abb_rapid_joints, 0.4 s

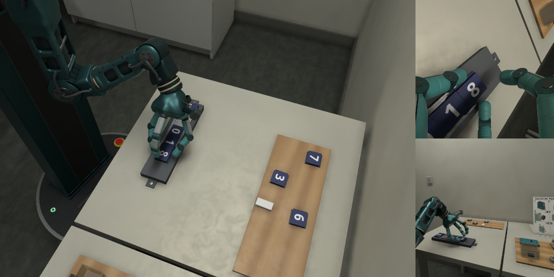R joints -30 -7 130 -27 -91 146, 373 0 799, 17 -67 -72, -77 -55 33, 50, tips 0 -36 152, 27 16 151, -29 17 151. Torso joints 586. Camera 773 -390 1606, -32 49 -81, 83 55 0
MoveAbsJ [-30.4,-7.4,130.0,-27.3,-91.5,145.8], vmax, fine, tool0;
g_MoveTo 50.2;
Set_thumb [0.0,-35.9,151.7];
Set_index [27.0,15.6,151.0];
Set_middle [-28.7,16.6,151.2];
Set_torso [585.6];

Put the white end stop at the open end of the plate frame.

MoveAbsJ [-26.5,2.9,125.6,-26.0,-95.1,140.5], vmax, fine, tool0;
g_MoveTo 55.2;
Set_thumb [0.0,-36.1,152.4];
Set_index [31.2,18.1,152.8];
Set_middle [-30.8,18.0,153.0];
